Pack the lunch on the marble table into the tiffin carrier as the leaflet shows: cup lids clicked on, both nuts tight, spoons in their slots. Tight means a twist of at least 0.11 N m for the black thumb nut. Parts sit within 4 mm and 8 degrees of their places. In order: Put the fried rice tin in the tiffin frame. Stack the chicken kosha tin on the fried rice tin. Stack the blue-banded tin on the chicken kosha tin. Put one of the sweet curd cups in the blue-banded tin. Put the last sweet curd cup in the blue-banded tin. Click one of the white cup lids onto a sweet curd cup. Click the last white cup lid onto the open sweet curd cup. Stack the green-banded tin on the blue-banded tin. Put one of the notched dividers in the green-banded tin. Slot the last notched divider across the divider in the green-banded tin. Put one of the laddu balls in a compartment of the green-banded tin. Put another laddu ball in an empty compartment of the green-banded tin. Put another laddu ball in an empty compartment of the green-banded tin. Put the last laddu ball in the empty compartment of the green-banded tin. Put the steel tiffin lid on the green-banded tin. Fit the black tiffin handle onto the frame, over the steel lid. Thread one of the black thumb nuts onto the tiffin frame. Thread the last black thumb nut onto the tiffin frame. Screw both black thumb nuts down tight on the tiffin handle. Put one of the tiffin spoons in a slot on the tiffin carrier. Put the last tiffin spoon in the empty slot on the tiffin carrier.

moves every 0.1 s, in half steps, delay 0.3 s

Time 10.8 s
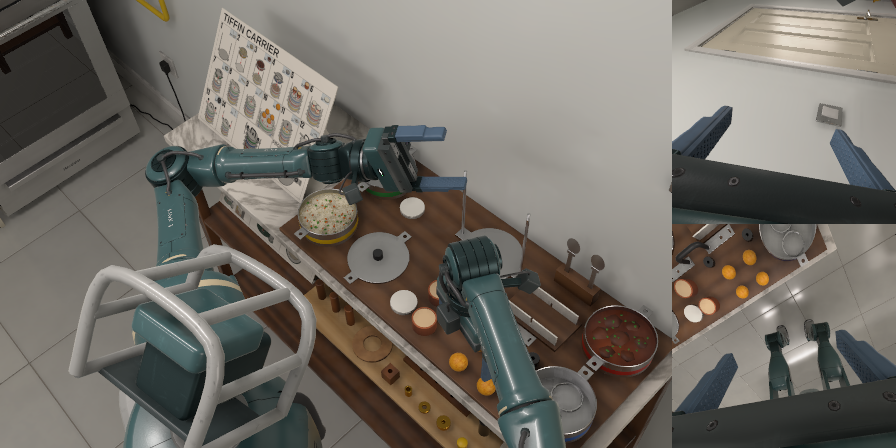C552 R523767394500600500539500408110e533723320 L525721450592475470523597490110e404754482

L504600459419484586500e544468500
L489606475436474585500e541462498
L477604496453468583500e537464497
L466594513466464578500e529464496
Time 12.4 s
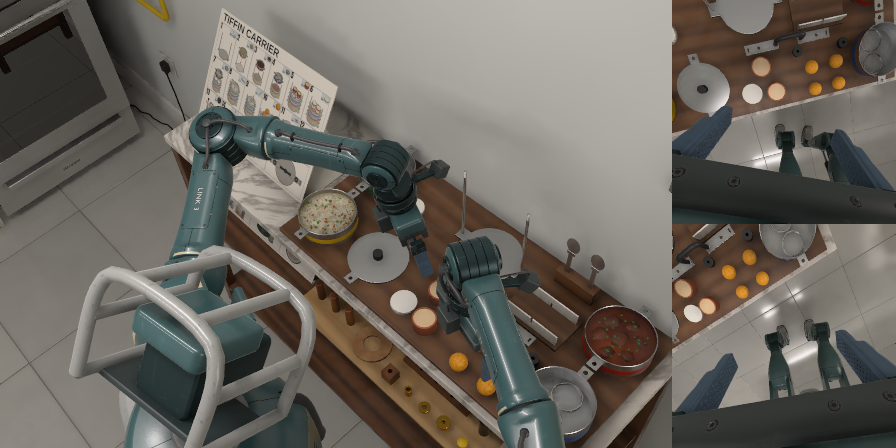C552 R523767394500600500539500408110e532723320 L506775449517598497528492404110e428729480

L486496504502494510500e505492497
hold
hold
R474496515512516520460 L500500500500500500460
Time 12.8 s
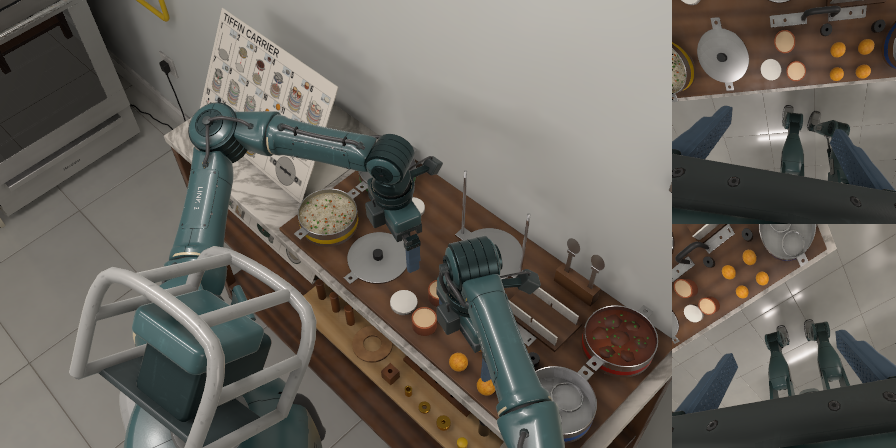C552 R523767394500600500539500408110e532723320 L499774451502600500539499408110e429726478

R446488533525534542460 L500500500500500500460
R427470546532552561460 L500500500500500500460
R422448555533564575460 L500500500500500500460
R434426560530572583460 L500500500500500500460
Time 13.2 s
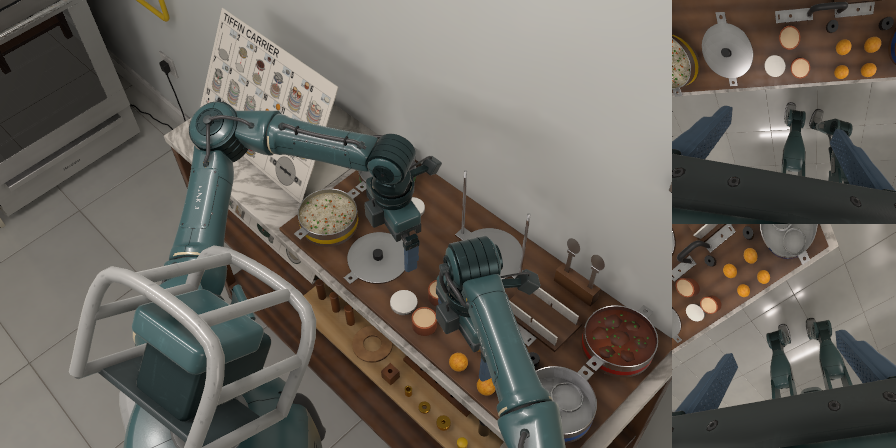C552 R521767395495600503535505407109e533724320 L498774451500600500540500408108e429726478

R450412560524574586460 L500500500500500500460
R475400555519574589460 L500500500500500500460
R499392551515572591460 L500500500500500500460
R524390546511570593465 L501500498500500500466
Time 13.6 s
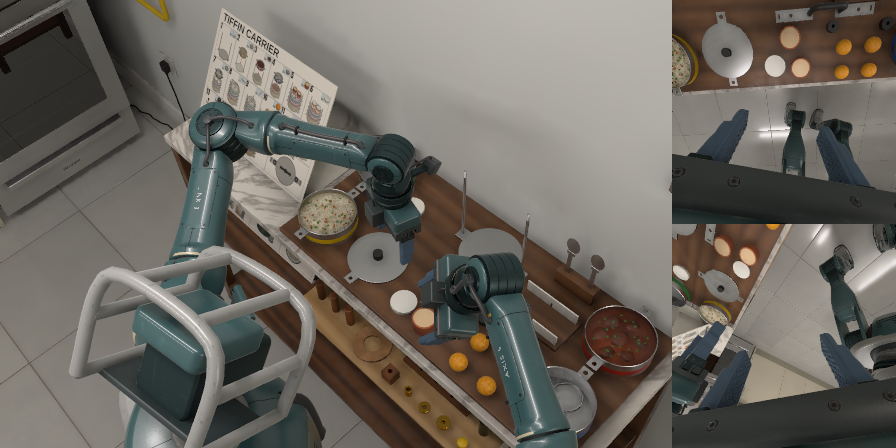C552 R506757406457583536483532407073e537732315 L498774451500600500540500408072e429726478

R545392540509568594500e505506457
R569400530507568595500
R590410521505566596500
R606422511504564598500
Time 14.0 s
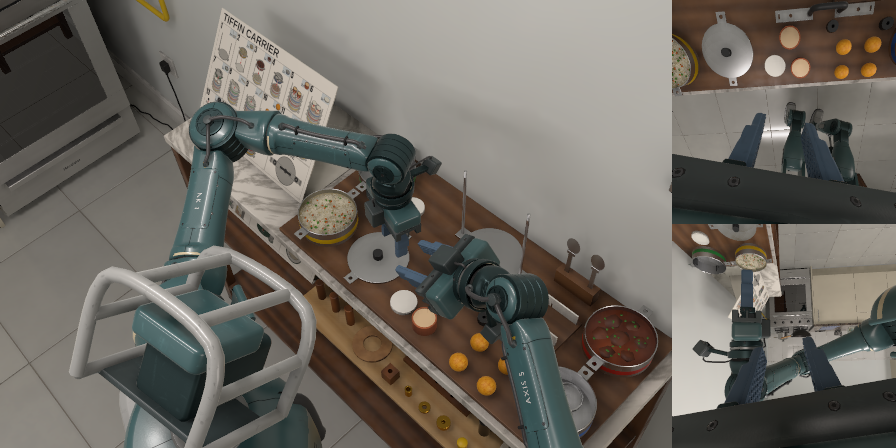C552 R505735417445543571424510435037e539738308 L498774451500600500540500408036e429726478

R618438500504562598500
R628456485506560599500
R633476473506560599500
R637498458506560599500
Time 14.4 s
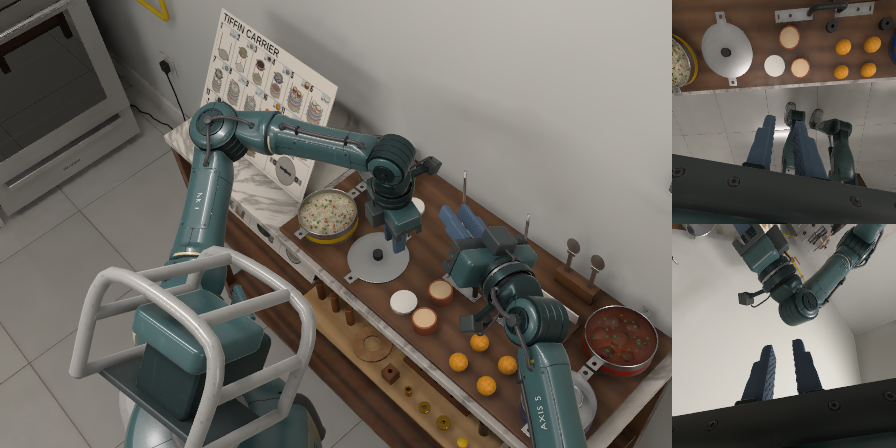C552 R523717422469508595415452476020e539734298 L499774451500600500540500408020e429726478

R637514446507562597500
R630538432507562597500
R621556422506562599500
R604578410504562598500
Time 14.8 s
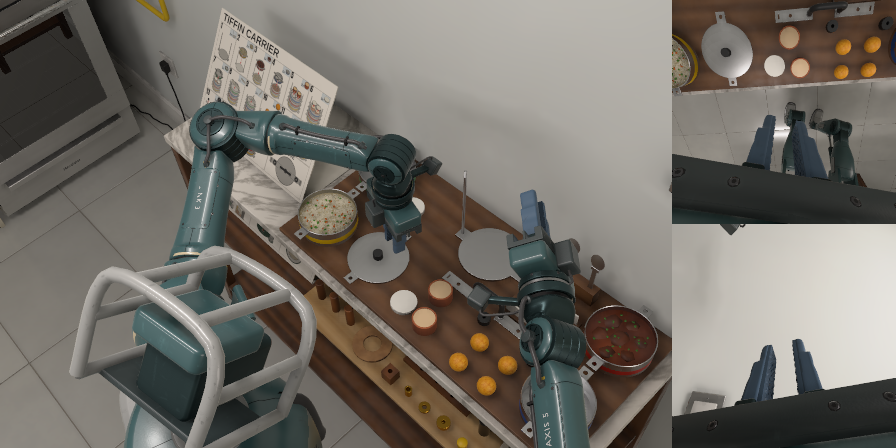C552 R550711416512495599463407500020e531717288 L499774451500600500540500408020e429726478

R587586403504562592500
R557574417503552571500e442444519
R530556439502538551500e472474505
R517550452499530541500e491494495 L500500500
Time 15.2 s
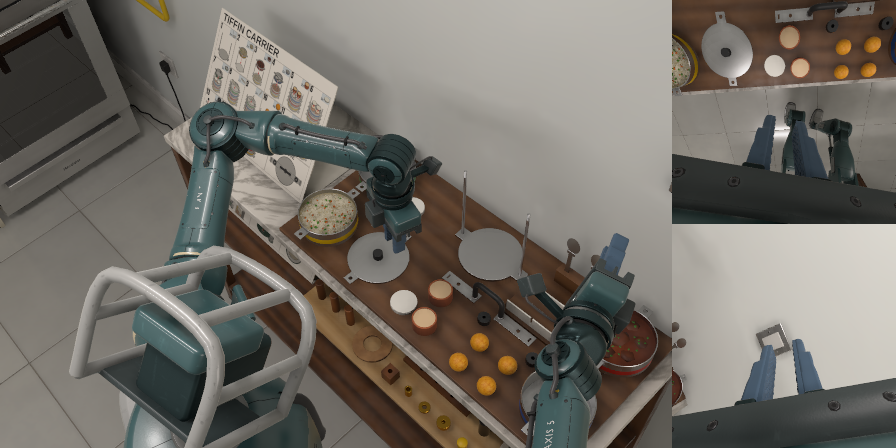C552 R575722400552513585533406495020e518699285 L499774451500600500540500408020e429726478

R513546453500528537500e498500490
R508552450501530540500e503506484
R502574423501542558500e519528461
R488600396498558577500e537556437
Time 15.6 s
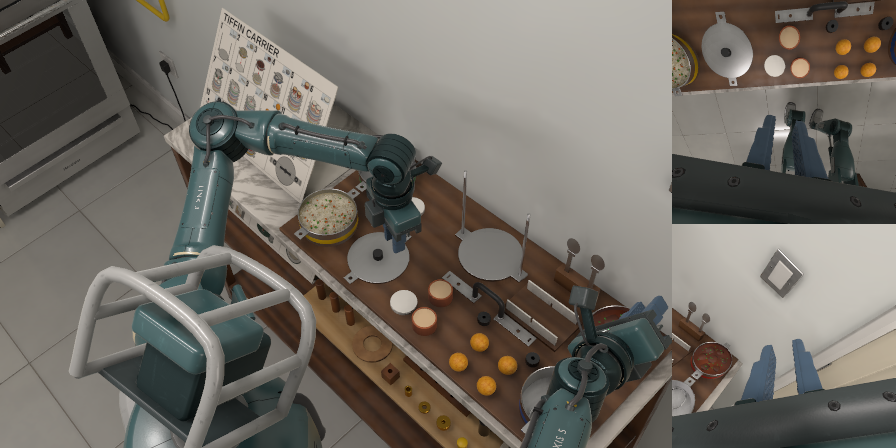C552 R584735384565536567564427477020e511692286 L499774451500600500540500408020e429726478

R461612378495566587500e544576430
R436610371491570589500e540582431
R408598367485572589500e533584439
R390580370476570587500e518564450
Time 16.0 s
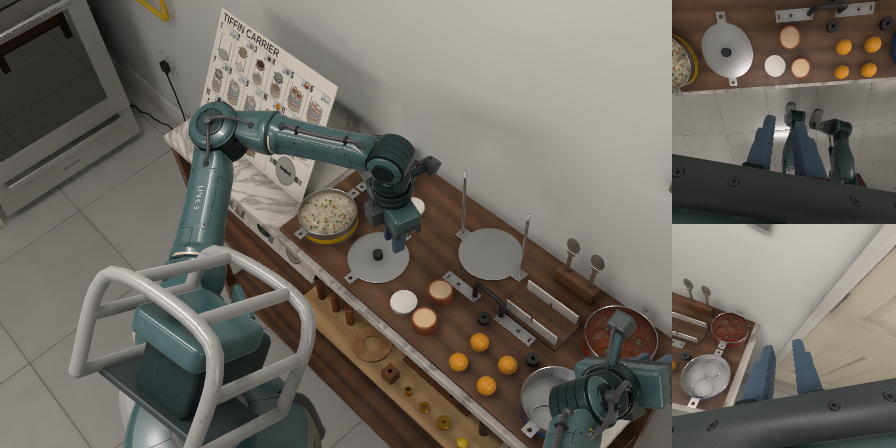C552 R583750369563562547577456454020e514698278 L498774451500600500540500408020e429726478

R388554388475560576500e507544464
R402530415475546560500e502530473
R440514450483528536500
R477504481493512515500
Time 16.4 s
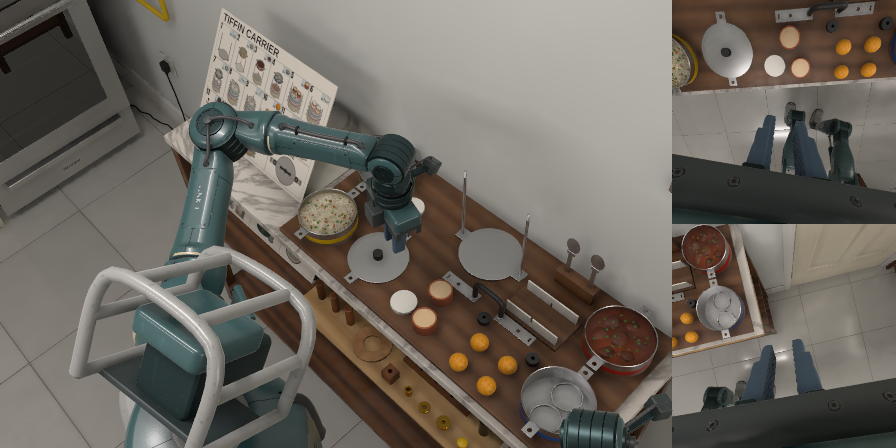C552 R565770341527595514559496419020e520714265 L498774451500600500540500408020e429726478

R497502497
hold
hold
hold
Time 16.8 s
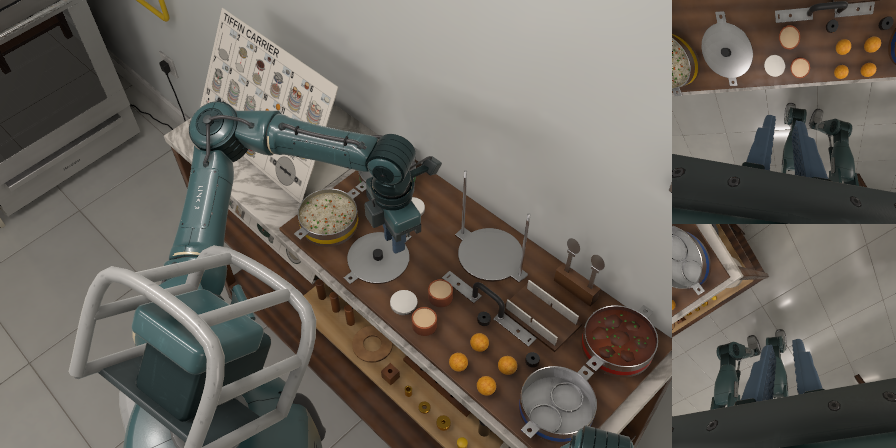C552 R551774330500600501540501409020e520718261 L498774451500600500540500408020e429726478

B501501502
B506506508
B514513517
B521521526
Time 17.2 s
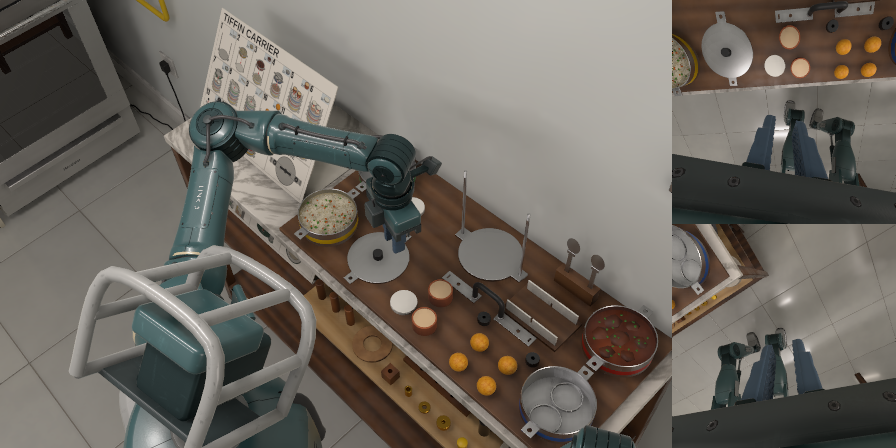C552 R551774330500600500540500408020e521718261 L498774451500600500540500408020e429726478

B527527535
B531531541
B534534545
B535536546
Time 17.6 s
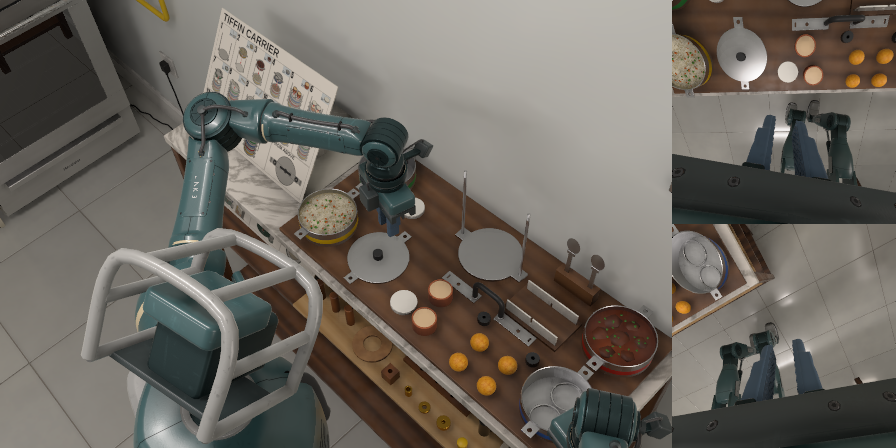C552 R556774345500600501545501411020e527718271 L496774463500600500545500411020e426726485

B535536546
B533534543
B529529538
B524524532
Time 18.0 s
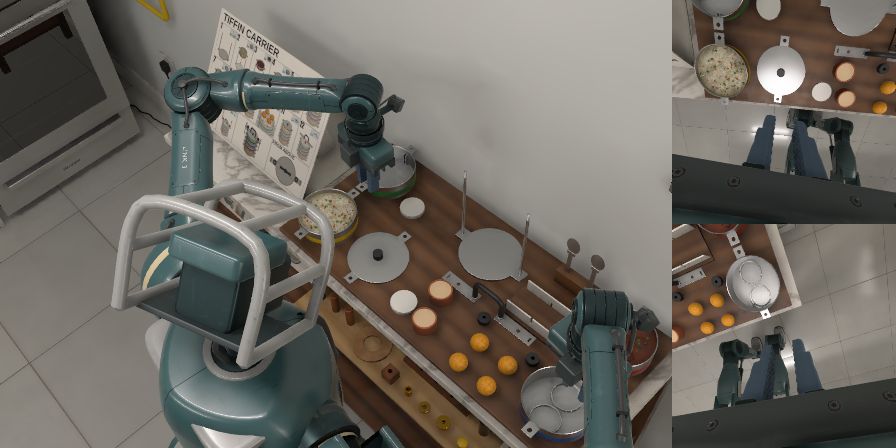C552 R562774381500600500556500417020e543718303 L487774490500600500557500418020e416726502

B517517523
B510510514
hold
hold
